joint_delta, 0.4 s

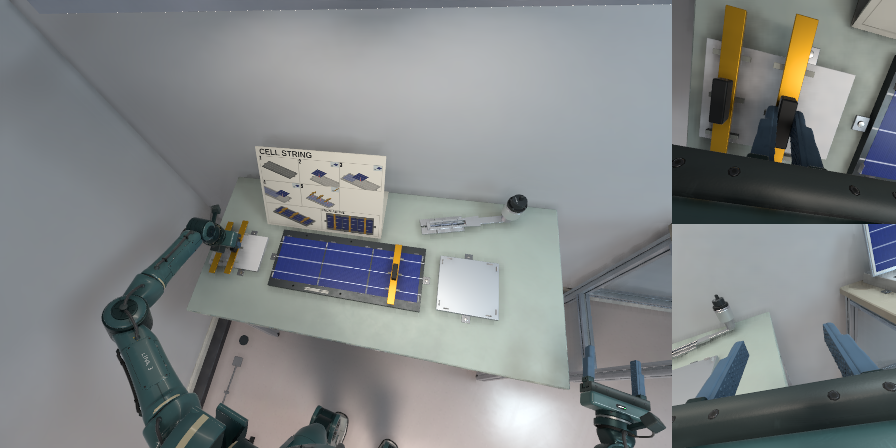R joints 0 59 -7 89 -31 2 -88, 570 -477 159, 99 9 -13, 8 -100 -4, 82. L joints 92 70 -120 62 104 -54 4, 483 595 70, 19 5 -98, 24 -97 0, 15. Torso joints 484. Base. Camera 285 -49 1070, 35 31 -88, 43 -89 -14

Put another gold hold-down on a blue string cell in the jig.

R500494502496497504497500 L531475495633404493686485 T503
